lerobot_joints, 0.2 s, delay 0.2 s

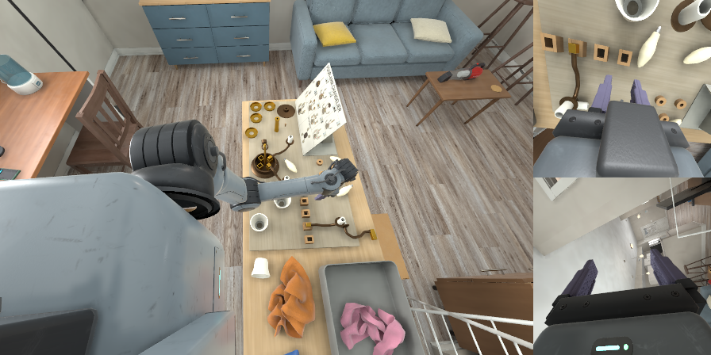R joints -20 138 -17 126 57 -50 26, 580 -393 1514, 98 -6 18, 19 24 -95, 94. L joints 8 9 4 84 24 -106 147, 418 375 943, -23 1 -97, 4 100 0, 36. Torso joints 644. Base. Head 85 63. Camera 166 64 1757, 4 45 -89, 100 -9 0
{"right_j1.pos": -20.0, "right_j2.pos": 138.3, "right_j3.pos": -17.4, "right_j4.pos": 126.3, "right_j5.pos": 56.9, "right_j6.pos": -50.1, "right_j7.pos": 26.1, "right_grip.pos": 100, "left_j1.pos": 7.6, "left_j2.pos": 9.2, "left_j3.pos": 4.1, "left_j4.pos": 83.6, "left_j5.pos": 24.3, "left_j6.pos": -106.3, "left_j7.pos": 147.4, "left_grip.pos": 39, "t1.pos": 643.9, "forward.pos": 0.0, "left.pos": 0.0, "turn_left.pos": 0.0, "pan.pos": 85.0, "tilt.pos": 63.5}

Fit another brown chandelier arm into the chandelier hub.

{"right_j1.pos": -20.2, "right_j2.pos": 138.2, "right_j3.pos": -17.2, "right_j4.pos": 126.3, "right_j5.pos": 57.1, "right_j6.pos": -50.1, "right_j7.pos": 25.9, "right_grip.pos": 100, "left_j1.pos": 7.6, "left_j2.pos": 9.3, "left_j3.pos": 4.1, "left_j4.pos": 83.6, "left_j5.pos": 24.2, "left_j6.pos": -106.4, "left_j7.pos": 147.4, "left_grip.pos": 39, "t1.pos": 643.9, "forward.pos": -3.2, "left.pos": -90.1, "turn_left.pos": -0.3, "pan.pos": 84.9, "tilt.pos": 63.5}
